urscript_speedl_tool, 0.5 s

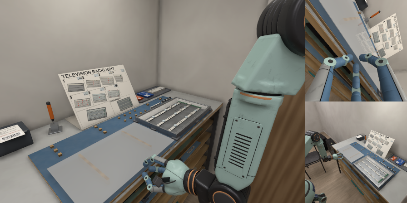R -8 403 400, -73 35 59, 41 -47 79, 19, tips 0 -17 147, 15 9 146, -15 9 146. Base. Camera 440, 1 37 93, 100 -1 0

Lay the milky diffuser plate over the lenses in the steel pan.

speedl(in_tool([0.001, 0.000, 0.043, 0.01, 0.01, -0.01]), a=5)
rq_move(222)
set_thumb([0.000, 0.000, 0.000])
set_index([0.000, 0.000, 0.000])
set_middle([0.000, 0.000, 0.000])
set_base([0.000, 0.000, 0.000])
